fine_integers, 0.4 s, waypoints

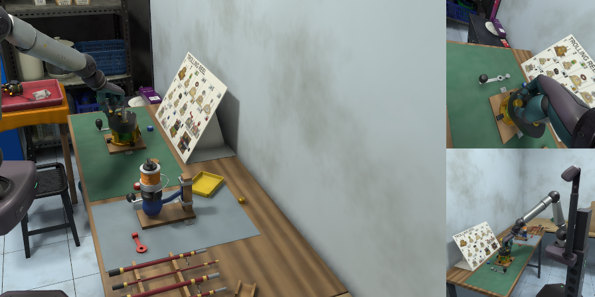R 324 439 125, 0 0 -100, 52 85 0, 5, tips 12 33 124, 16 61 125, 6 44 69, -10 41 61, -21 39 55. Base. Camera 639 -1053 794, 5 88 -48, 100 -5 3
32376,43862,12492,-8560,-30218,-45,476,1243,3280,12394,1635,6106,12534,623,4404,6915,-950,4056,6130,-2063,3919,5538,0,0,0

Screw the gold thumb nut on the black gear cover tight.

32419,43796,12515,-8575,-30230,-7,0,1964,5373,11603,1929,3964,11652,622,4405,6435,-1045,4148,5677,-2082,3970,5279,2,-1,0
